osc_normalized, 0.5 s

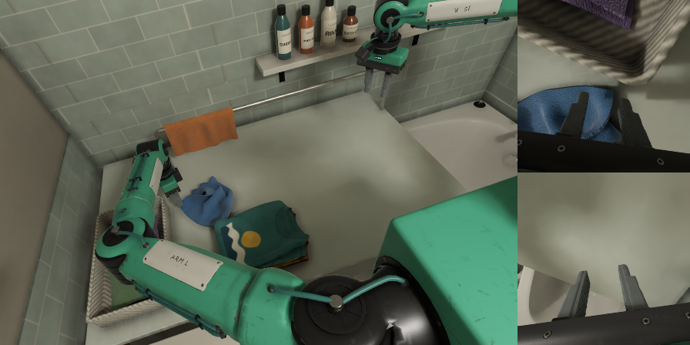R 623 -143 315, 1 0 -100, 82 57 0, 36. L 690 508 49, -8 -2 -100, 97 22 -8, 37. Base. Camera 4 320 820, 66 -10 -74, -29 -95 -13

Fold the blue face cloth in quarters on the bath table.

[0.000, 0.000, 0.000, 0.000, 0.000, 0.000, 0.35, 0.014, -0.012, -0.137, 0.000, 0.000, 0.000, 0.33, 0.000, 0.000, 0.000]
